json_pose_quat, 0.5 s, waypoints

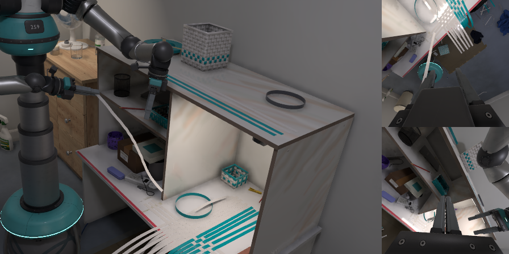R 228 157 996, 9 95 -30, 60 19 78, 2. L 461 236 991, -7 -17 -98, 80 -60 4, 52. Camera 1448 -496 1569, -64 62 -45, 65 75 11
{"right": {"position": [0.228, 0.157, 0.996], "rotation": [0.153, -0.281, -0.755, -0.572], "gripper": 0.002}, "left": {"position": [0.461, 0.236, 0.991], "rotation": [0.059, 0.891, 0.444, -0.070], "gripper": 0.052}}

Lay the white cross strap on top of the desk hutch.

{"right": {"position": [0.247, 0.136, 0.989], "rotation": [0.068, -0.142, -0.739, -0.655], "gripper": 0.000}, "left": {"position": [0.418, 0.235, 0.990], "rotation": [0.045, 0.931, 0.340, -0.124], "gripper": 0.055}}
